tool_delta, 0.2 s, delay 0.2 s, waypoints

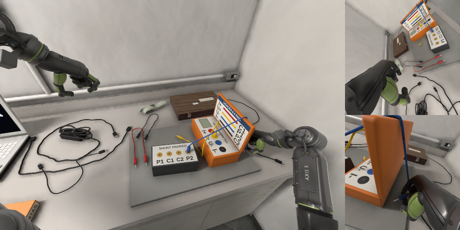R 316 492 380, -41 91 -4, -17 -3 98, 0, tips 9 37 105, 19 55 108, 6 45 61, -10 43 56, -22 42 51. L -298 230 395, -15 98 13, -84 -5 -54, 23, tips 17 -20 107, 17 -73 108, 6 -44 74, -10 -41 66, -22 -39 60. Base. Camera 1441, 0 62 78, 100 0 0

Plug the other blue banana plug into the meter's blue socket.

R489497515503501502501t509506499i501492496m501500502r500500500l500500499 L500498500500500500501t499500500i500500500m500500500r500500499l500500500 B500500500
